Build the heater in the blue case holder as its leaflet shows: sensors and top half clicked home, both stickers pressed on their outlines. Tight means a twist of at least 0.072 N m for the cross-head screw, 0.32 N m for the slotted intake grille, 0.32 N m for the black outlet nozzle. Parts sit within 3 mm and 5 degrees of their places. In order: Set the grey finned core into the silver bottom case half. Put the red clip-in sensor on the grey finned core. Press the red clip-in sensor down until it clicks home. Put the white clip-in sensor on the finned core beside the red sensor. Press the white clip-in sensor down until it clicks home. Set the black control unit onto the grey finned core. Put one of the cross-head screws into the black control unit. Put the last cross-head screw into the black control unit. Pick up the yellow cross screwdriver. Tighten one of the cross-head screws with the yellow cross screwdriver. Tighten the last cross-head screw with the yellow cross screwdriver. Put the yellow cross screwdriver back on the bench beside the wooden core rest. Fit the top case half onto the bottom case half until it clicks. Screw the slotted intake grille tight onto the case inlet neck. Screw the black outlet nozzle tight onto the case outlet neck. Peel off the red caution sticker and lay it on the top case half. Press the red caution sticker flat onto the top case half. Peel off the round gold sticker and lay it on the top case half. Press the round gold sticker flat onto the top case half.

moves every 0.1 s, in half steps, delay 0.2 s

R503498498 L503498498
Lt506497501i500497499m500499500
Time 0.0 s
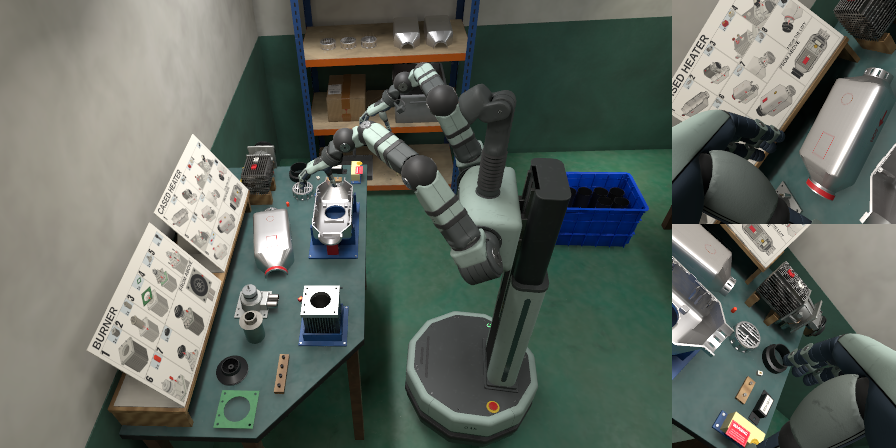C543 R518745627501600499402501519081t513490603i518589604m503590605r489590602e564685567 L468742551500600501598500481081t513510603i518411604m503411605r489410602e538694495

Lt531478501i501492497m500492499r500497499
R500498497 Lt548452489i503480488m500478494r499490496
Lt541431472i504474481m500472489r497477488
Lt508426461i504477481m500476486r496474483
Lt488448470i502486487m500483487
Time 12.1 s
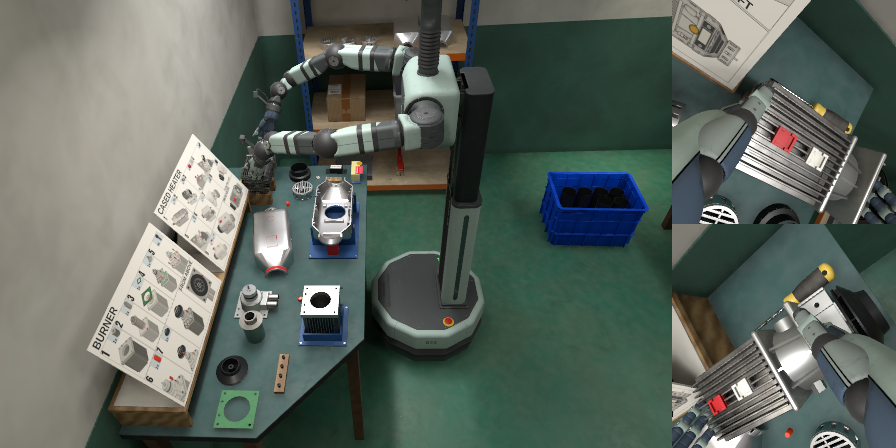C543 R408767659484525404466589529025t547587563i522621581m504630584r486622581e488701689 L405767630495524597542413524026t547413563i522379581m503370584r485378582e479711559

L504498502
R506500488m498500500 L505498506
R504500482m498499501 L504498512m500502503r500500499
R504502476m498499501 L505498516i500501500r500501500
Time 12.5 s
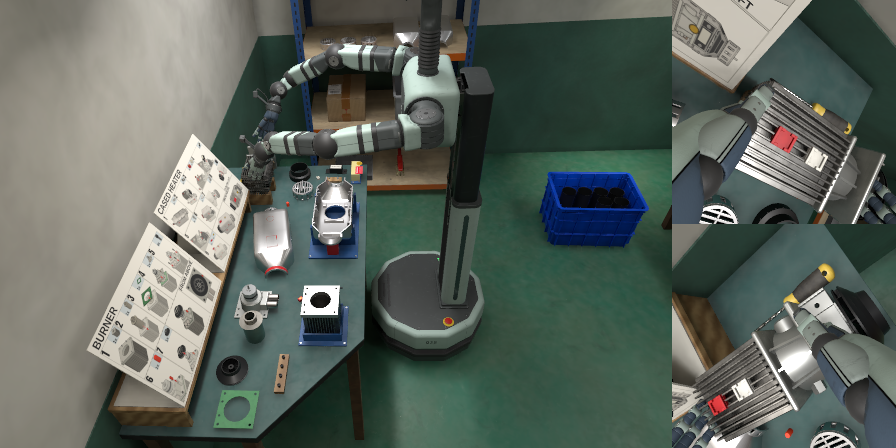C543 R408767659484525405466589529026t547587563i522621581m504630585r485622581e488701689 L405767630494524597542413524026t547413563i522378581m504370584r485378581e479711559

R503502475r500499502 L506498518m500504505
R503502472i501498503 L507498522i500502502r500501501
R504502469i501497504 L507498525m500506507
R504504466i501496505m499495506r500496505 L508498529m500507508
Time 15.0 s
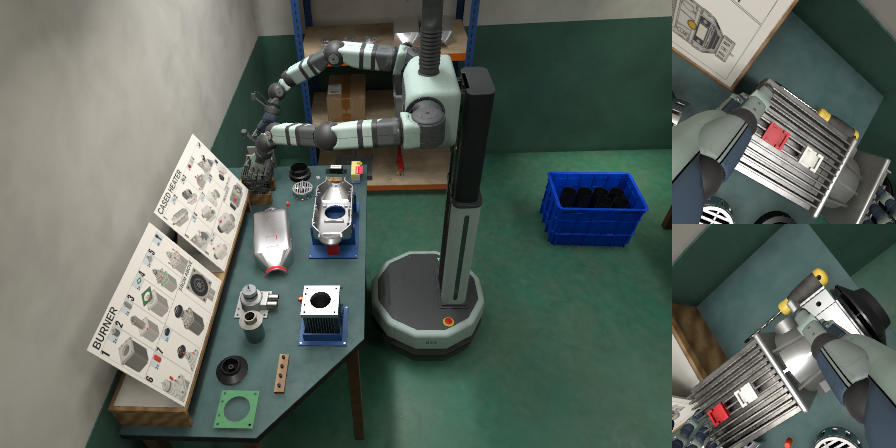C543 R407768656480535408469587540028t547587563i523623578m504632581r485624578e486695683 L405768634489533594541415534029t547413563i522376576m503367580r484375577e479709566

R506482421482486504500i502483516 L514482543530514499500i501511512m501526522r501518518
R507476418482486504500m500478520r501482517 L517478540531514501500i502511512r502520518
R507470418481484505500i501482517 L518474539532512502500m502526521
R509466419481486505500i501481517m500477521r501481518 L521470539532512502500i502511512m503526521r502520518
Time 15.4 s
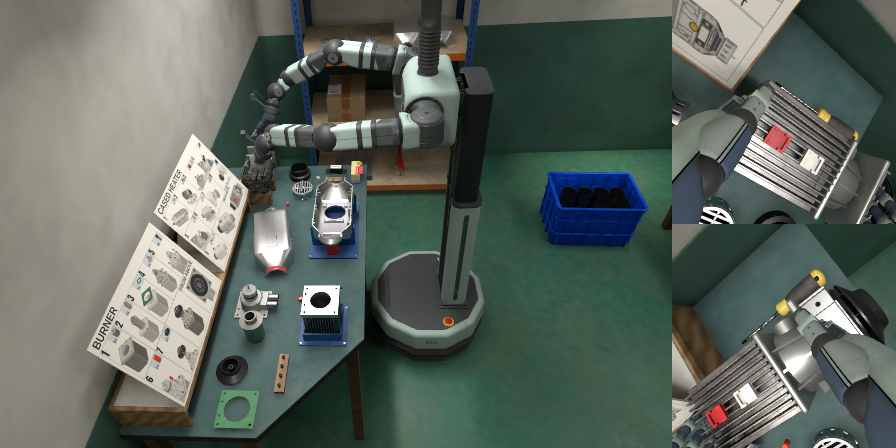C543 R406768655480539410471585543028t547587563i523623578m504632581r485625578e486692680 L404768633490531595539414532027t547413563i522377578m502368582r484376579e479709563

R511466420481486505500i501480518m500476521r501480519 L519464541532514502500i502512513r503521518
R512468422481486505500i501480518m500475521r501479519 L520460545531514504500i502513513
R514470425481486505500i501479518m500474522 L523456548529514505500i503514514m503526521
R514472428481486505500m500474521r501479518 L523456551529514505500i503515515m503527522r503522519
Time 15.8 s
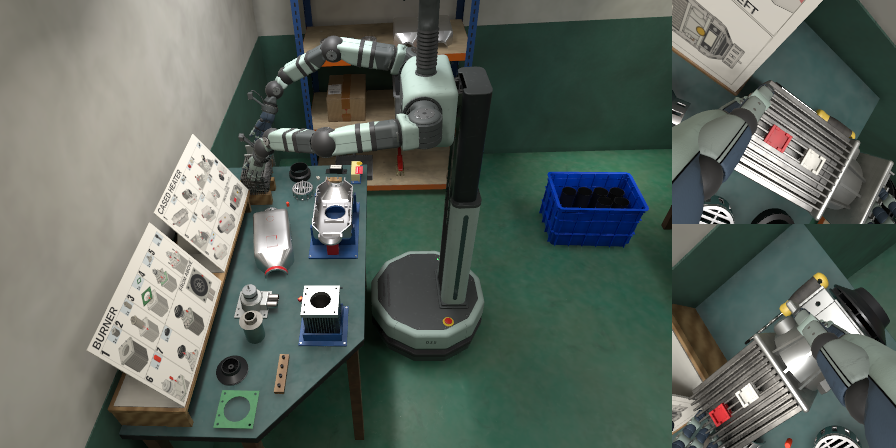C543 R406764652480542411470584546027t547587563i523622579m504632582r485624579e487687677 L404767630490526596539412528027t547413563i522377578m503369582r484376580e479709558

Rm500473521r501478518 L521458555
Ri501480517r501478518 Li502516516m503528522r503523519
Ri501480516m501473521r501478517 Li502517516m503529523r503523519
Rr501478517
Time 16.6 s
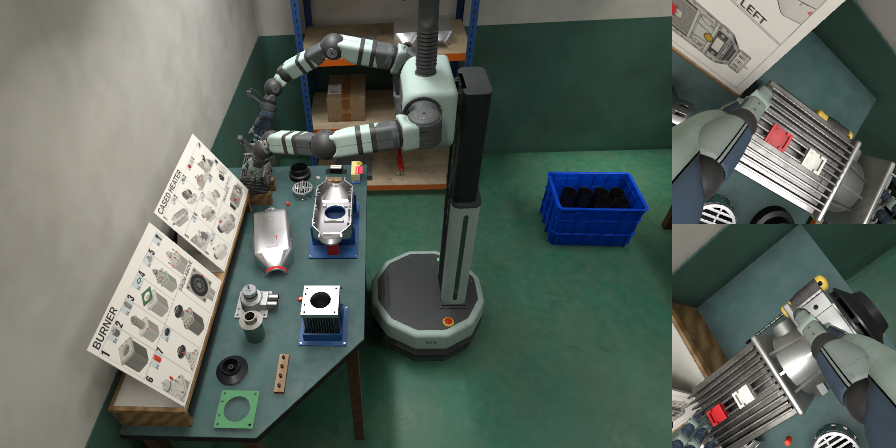C543 R406762651481544412470583548024t547587563i522619583m503629586r485621582e487685676 L404766628490524596538411526027t547413563i523378579m504369583r485377580e479709555

R513480433 L520456561m503529523r503525519
R512474434i501483514r501480516 L520452561m502529522r503525519
R511468433478486505500 L520448561r503525519
R511462433i501483513r502480516 L522440559528514506500
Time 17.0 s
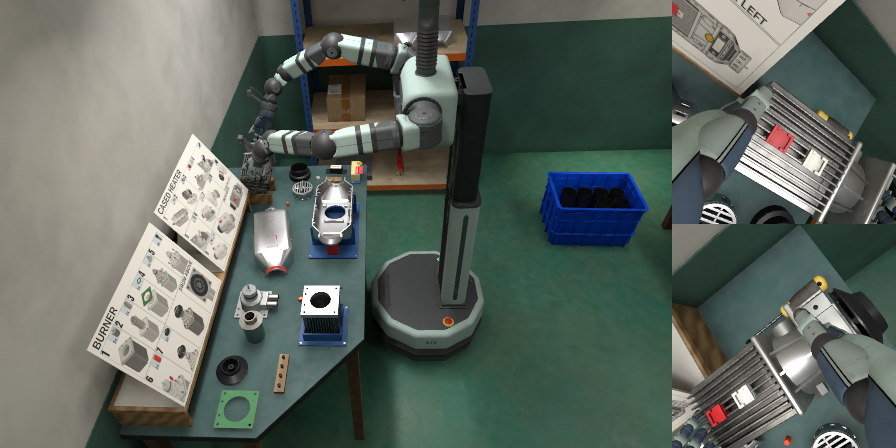C543 R406761651481544412470583548024t547587563i522619583m503629586r485621582e487684676 L404765628490524596538412526026t547413563i523379580m504370584r485378581e479708555

R515454432479486506500i501483513 L522432557i501517514
R516444434i501484513r502480516 L522422554529514508500r502525518
R517434431481486508500 L522412554529514508500i501518514m502529521
R516430434 L525406554529514508500
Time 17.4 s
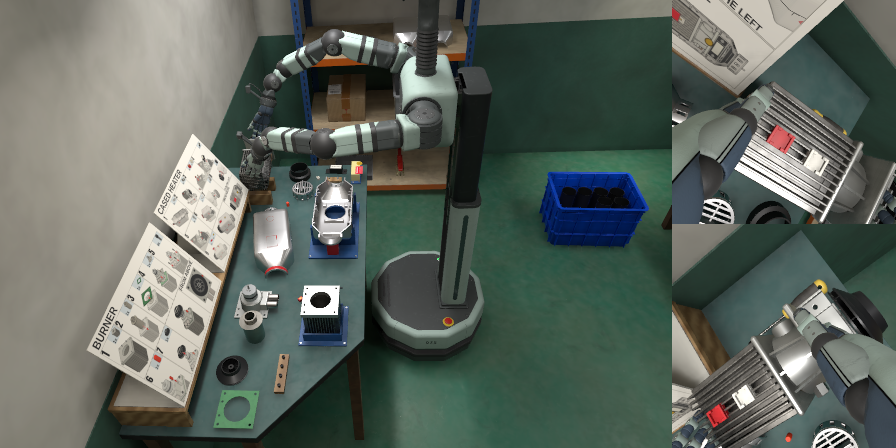C543 R406755651481545413470582549024t547587563i522619583m503629586r485621583e489679675 L404759627489523597539411525025t547413563i523379581m504370585r485378582e479705552

R518426432482486506500r501481515 L525400554529514508500i501517514m502529520
R522426437i501485512 L529402559i501518514
R527430440479488506500m502475520 L534404560527516509500
R532436447r502482515 L540406563r503523517
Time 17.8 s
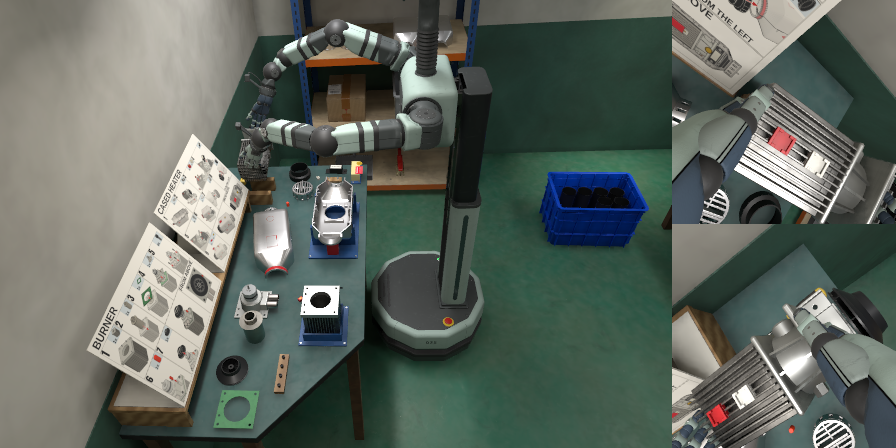C543 R407742650480547414468580551024t547587563i523619583m503629586r485621583e493669673 L405747626489520597540411523024t547413563i523381582m504372586r485380583e480699548

R536440449478488505500 L542408563526518507500i500517514m503527519
R536440449480490503500i501486512m502476519 L545412566
R538442452480490503500 L547414565525518506500r503522516
R540446453 L545414564525518506500i501516513r503521516
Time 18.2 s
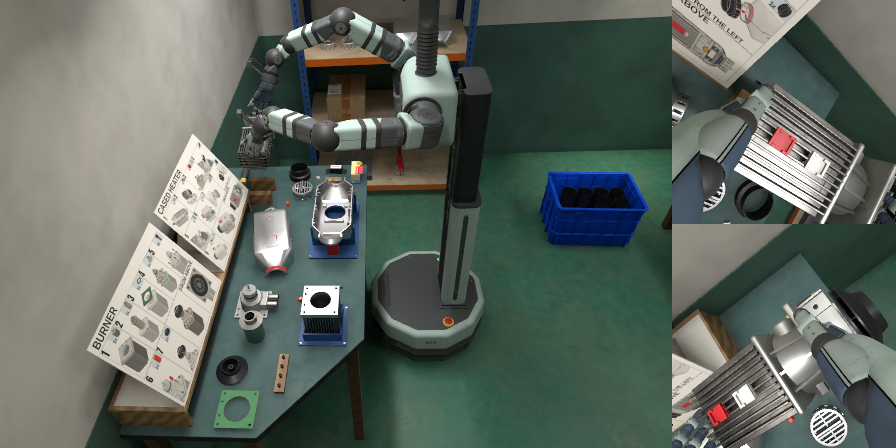C543 R412730652478546414469580551025t547587563i523619582m504629585r485622582e499659672 L409736628491519598541411521024t547413563i523381582m504372586r485380583e481693544

R538448455478490505500i500486512r501481516 L544416562525518506500i501515513m502526519
R532454454i500486512 L543424560523518507500
R527460450481488505500i500487512 L542432559523518507500r503521516
R524468450481488505500m501476519 L535438557i500515513r503520516
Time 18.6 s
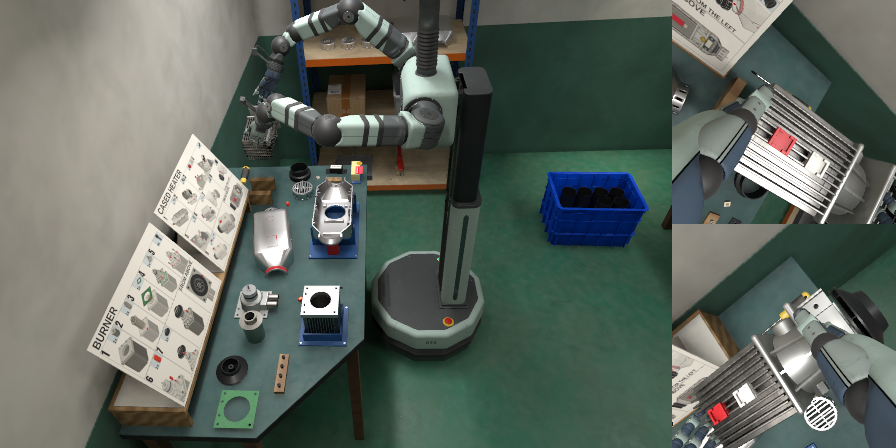C543 R418720654475546415471580552025t547587563i523620582m504630585r485622582e506651672 L415726630493518598541411519024t547413563i523380582m504372586r485379583e483687543

R519474449 L531446555
R516480449m501476519 L529450553
R513482449i500487512m502477518 L527454553m503527520
R510486449 L524456550525516506500r503520516
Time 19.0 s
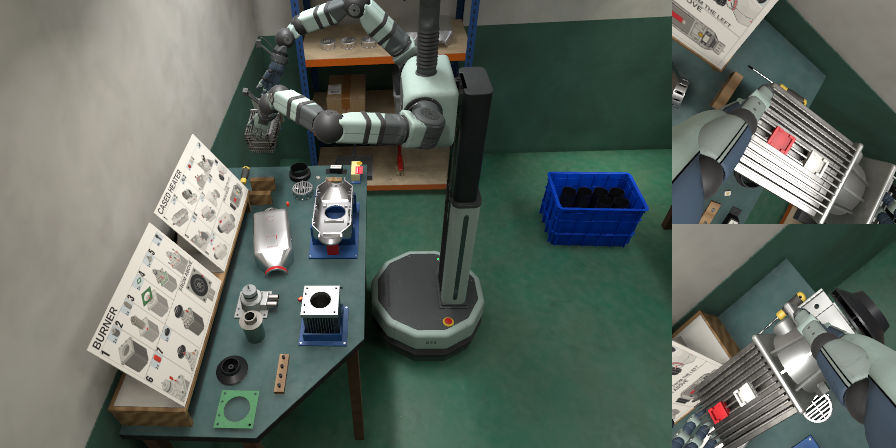C543 R421716654475546415471580553025t547587563i523620582m503630585r485622582e510648672 L418721631495518598542411519025t547413563i523380582m503371585r485379582e483685543

Rm502476519
Ri500487511m502475519
R507492448479488506500
hold
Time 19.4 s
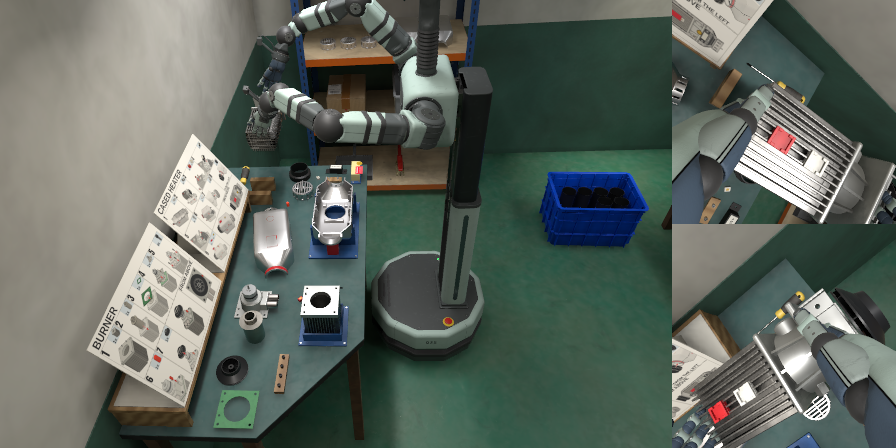C543 R422715655475546415471580552026t547587563i522621581m503630584r485622581e510648672 L418720631496518598542411518025t547413563i523380581m504371585r485379582e484685543

R506492447i501487512m502475519 L523464551i500515513
Rr502480516 Lr503520516 B499503502
Rm502474520 B495512507
Lr503520515 B490524514
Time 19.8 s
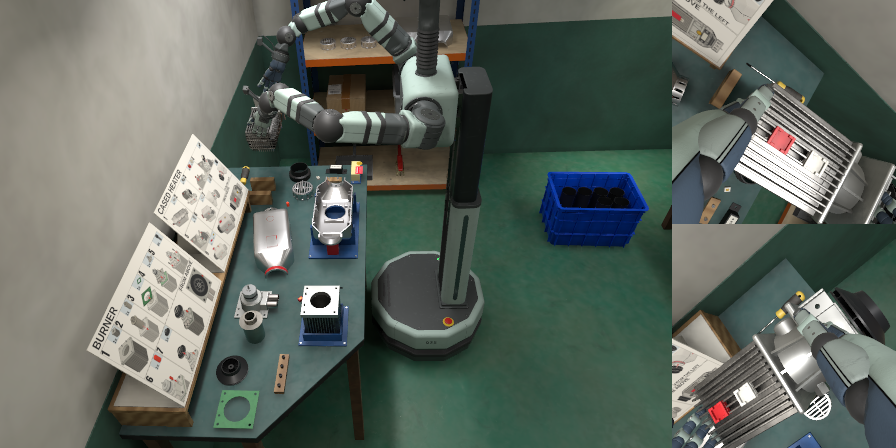C543 R422715655474546415471580552025t547587563i522620581m503630584r485622581e510648671 L418720631496518598542411518025t547413563i523380581m504371585r485378582e484685542

B486535521
Ri500487512 B482544526
Rm502473520 B478552531
Rr502479516 B476557534
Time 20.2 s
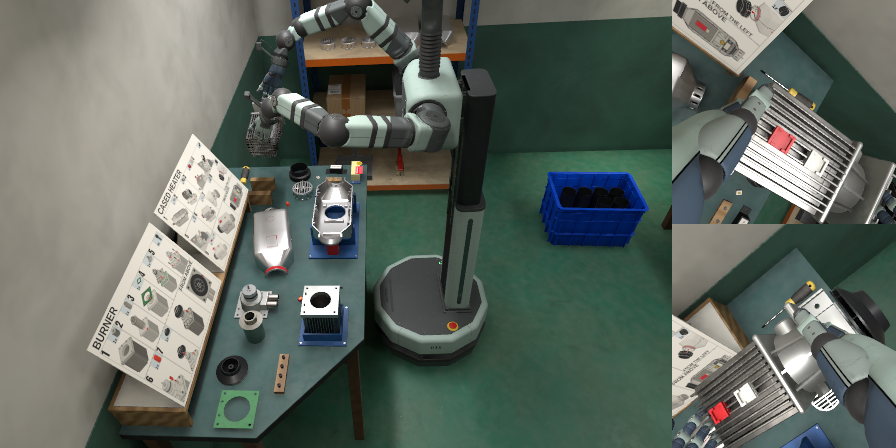C543 R424715637478546414469580551025t547587563i523620581m503630584r485622581e513647653 L421720614491518598541411520025t547413563i523380581m504371585r485379582e493685522

Rm502473521 B475558535
Lm503528520r503520516 B475558534
B476555533
Rr502479516 B479550530
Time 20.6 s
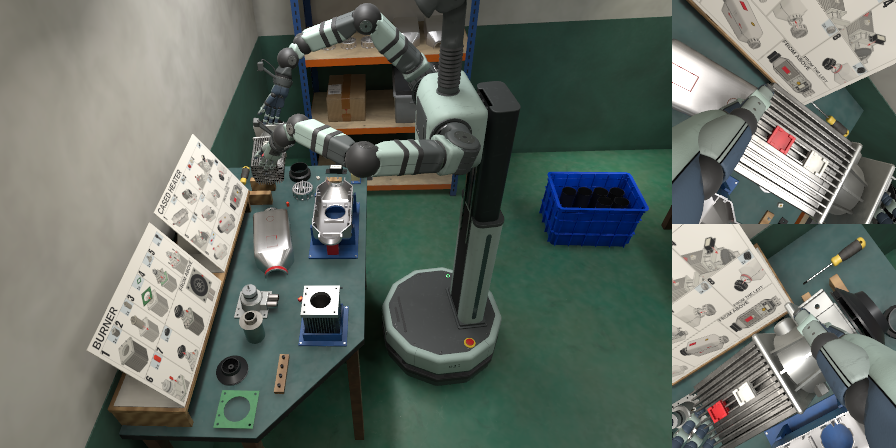C543 R433714595487546412464580548025t547587563i523620582m503629585r485621582e518648622 L432720571481518597539411524025t547413563i523380581m504371585r485379582e513685490

Rm503473521r502480516 Li500515513 B482543526
Ri500488511 B486534520
Rm503472520 Li500515513 B490523514
Rm503473520r502479516 B495511507
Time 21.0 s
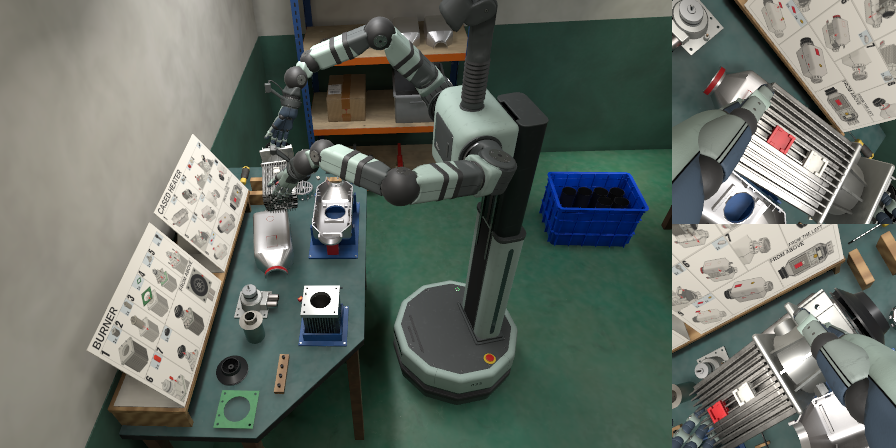C543 R443714561495547412460580545025t547587563i523620582m503629585r485621582e525648598 L445720538472517595537411527025t547413563i523379581m504371585r485378582e530685466

hold
Ri500488510m503472520r502479516 Lm503529521
hold
Ri500489510
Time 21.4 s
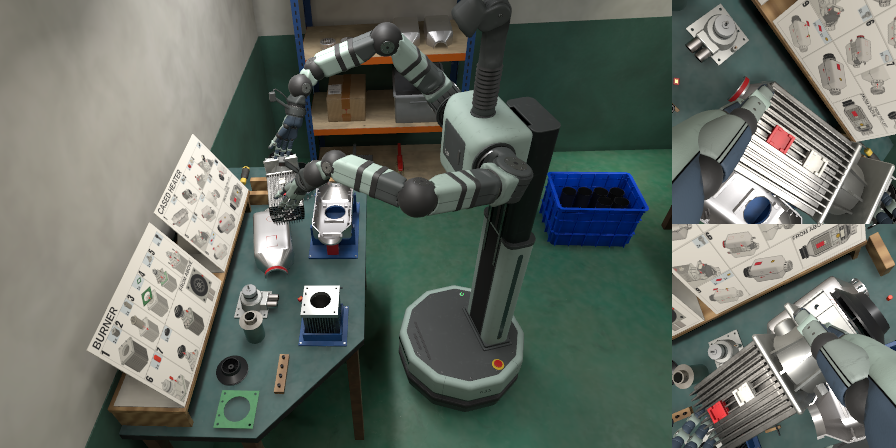C543 R445715555497546411459580543025t547587563i523620582m503629585r485621582e526648595 L448720532471518594536411528025t547413563i523379581m504370585r485378581e533685463

Ri500488510
Rr502479517 Lm503530521r502521517
Ri500489510 Li500516513
Ri500488510r502480516
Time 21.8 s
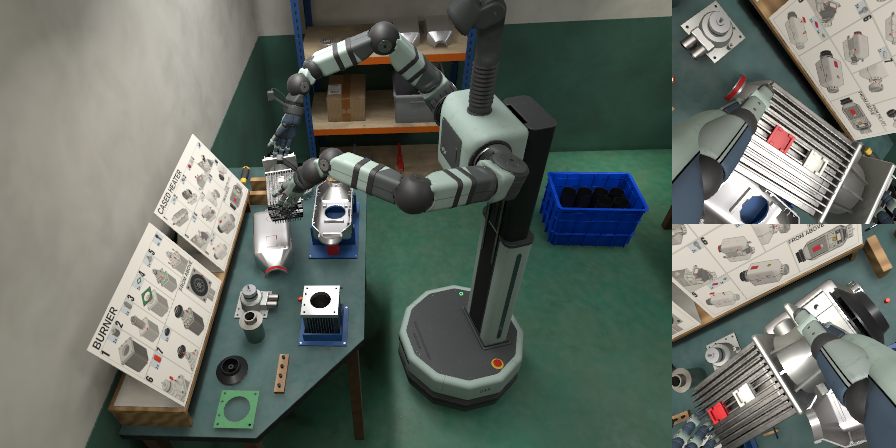C543 R445715556496546411459580544024t547587563i523619582m504629586r485621582e526648595 L447720532471518594536411528025t547413563i523379581m504371585r485378581e533685463

Rr502480516 Lm503530521
Ri500489510 Li500516514
Ri500488511 Li500517514r503520517
Ri500489510r502481516
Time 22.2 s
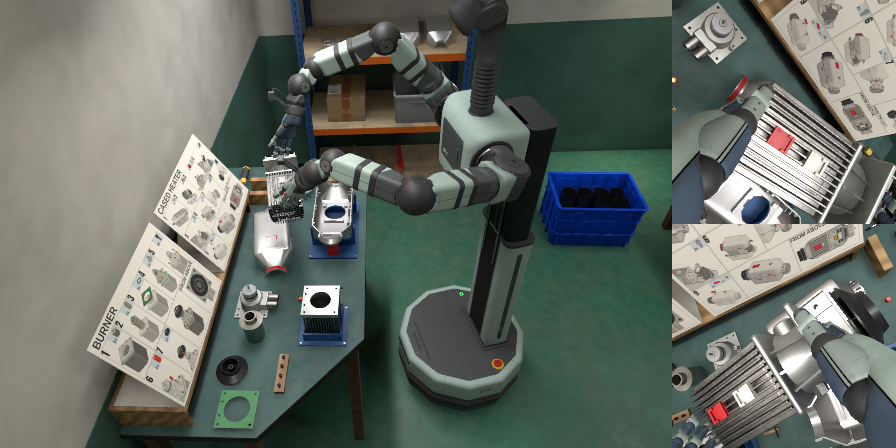C543 R445715556496546411459580544024t547587563i523619582m504629586r485621582e526648595 L447720532471518594536411528025t547413563i522380581m504371585r485379582e533685463

R523492449i500489510 Li500516514
R524492453i500490510 L512464554r503521517
R525494457r502481515 L515466557m503529521
R528496458480488501500i500490510 L517468560
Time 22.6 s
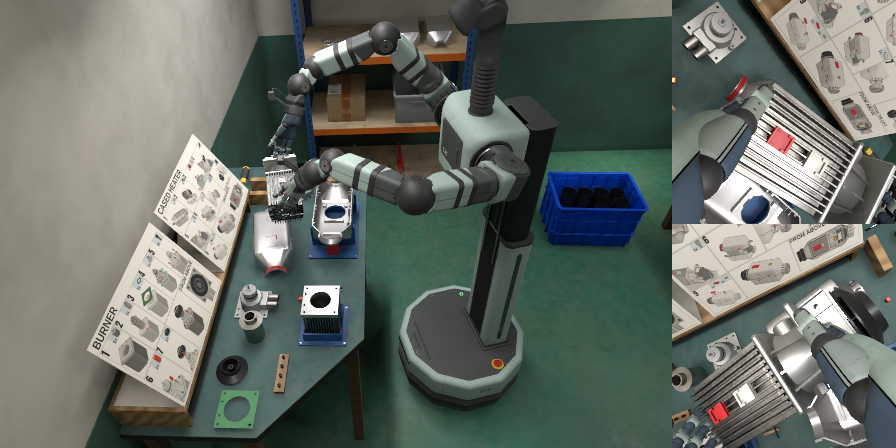C543 R445715556496546411459580544025t547587563i523620582m504629585r485622582e527647595 L447720532471518594536411528025t547413563i523380581m504371585r485378582e533685463

R532496460i500490509 L520470561521516511500
R539498462480490501500i500491509 L525472564
R542500466 L531474568521518511500r503521516
R549504471480492501500 L540476573521518511500
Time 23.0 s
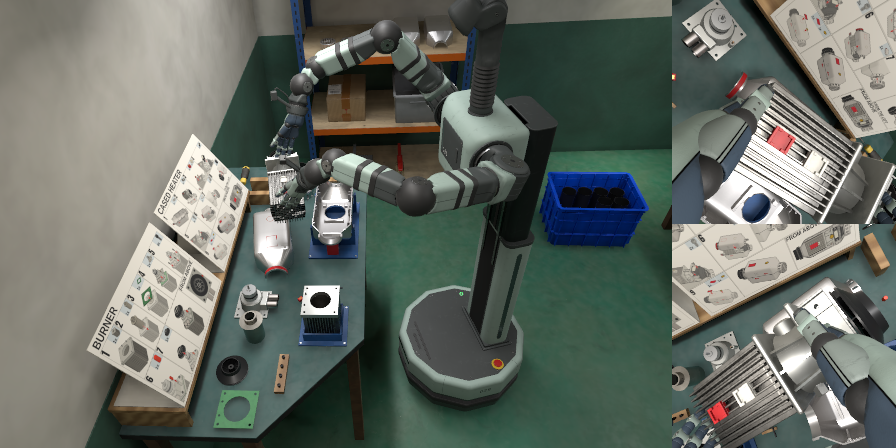C543 R448715558496546411459580544025t547587563i523620582m504629585r485621582e529646594 L449721534472518594536411527025t547413563i523380581m504371585r485378582e533685462

R555506477480494501500i499490509r501481515 L545476576521520511500
R561506480480494501500i499489510 L549478578521520511500r502520515
R560508483480494501500i499490509 L551480580521520511500r502519515
R560508486480494501500i500491508 L552482579521520511500
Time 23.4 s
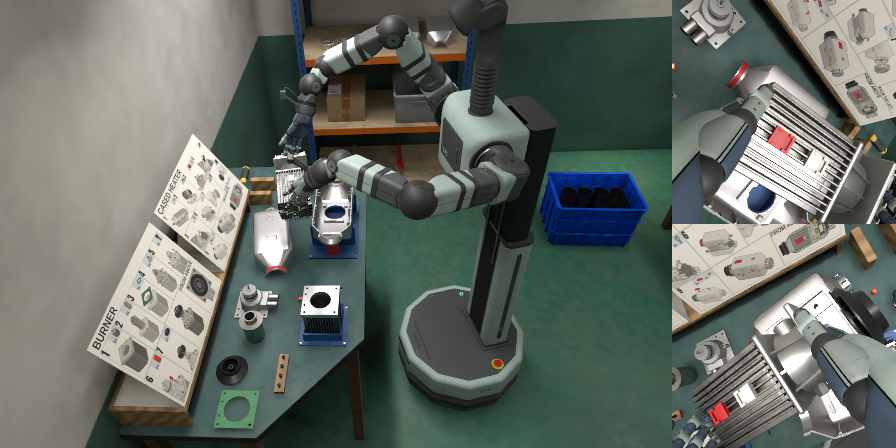C543 R455718562492546412461580546025t547587563i522620582m504629585r485621582e535642594 L456723539476518595537411526025t547413563i523380581m504371585r485379582e534686460

R561510487478494502500 L552482576523520510500
R561510487480494503500 L551482574523520510500
R558508487481494502500i500492508r502482515 L551484574522520508500m502528521
R557508488481494502500 L553484573522518508500i500515513
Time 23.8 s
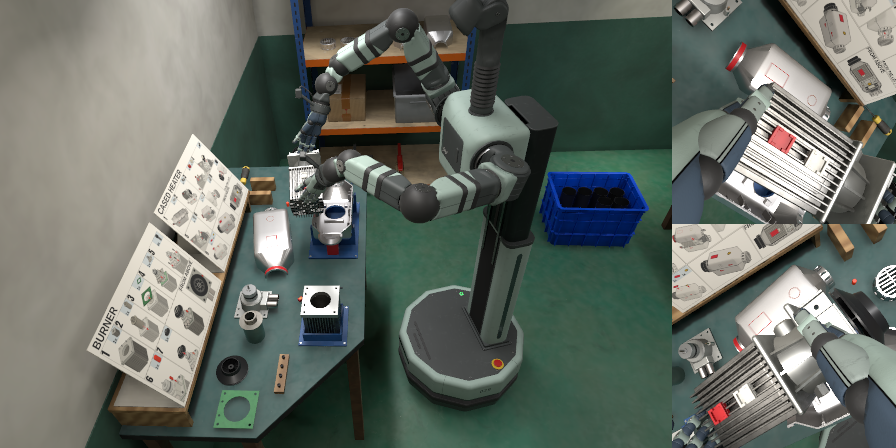C543 R465721569487546412463580547024t547587563i522620582m503629585r485621582e541638595 L465727545481518597539411524025t547413563i523380582m504371585r485379582e535688458

R555508489481494502500m503472521 L554484572522518508500r503518515
R554510491481494502500i500492508 L555486569522518508500m503528520
R551512487481496502500 L549488568521518507500r503517514
R544516485i500492507 L545494564521518507500
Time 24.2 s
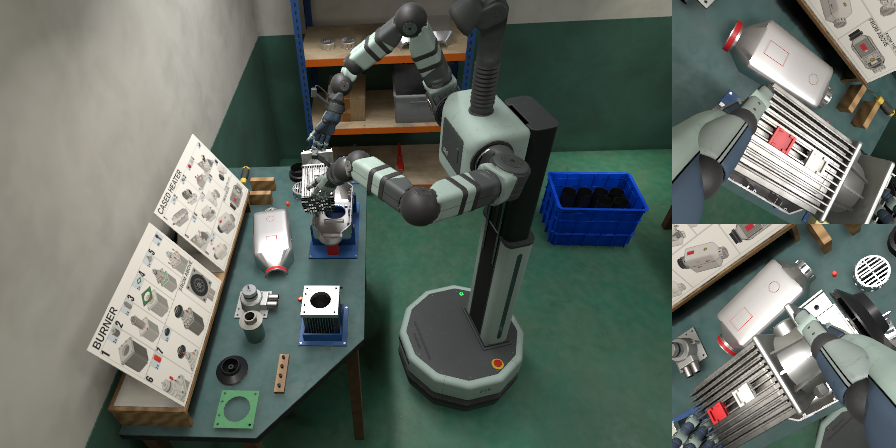C543 R475725575484546413464580549025t547587563i522620582m503629585r485621582e546636596 L474730551486517597541411522025t547413563i522380582m503371586r485379583e535690458

R536520481481494502500m503472520 L542500559i500514512
R527528473r502483514 L532506554522514505500m503527519r503516513
R520532467 L524508550i500513512
R512530460i500492507 L517506548r503515512
